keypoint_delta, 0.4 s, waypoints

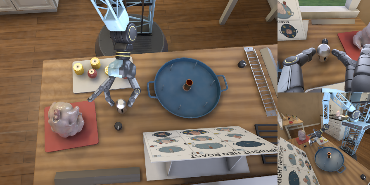R -48 874 340, -4 57 -82, -100 0 5, 51, tips 0 -38 176, 30 122 159, 0 36 178, -30 122 159. Camera 949, 3 92 40, 100 -3 0

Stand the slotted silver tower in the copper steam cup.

R500499500486500501514500499t500507500i500502498m500494500r500502498
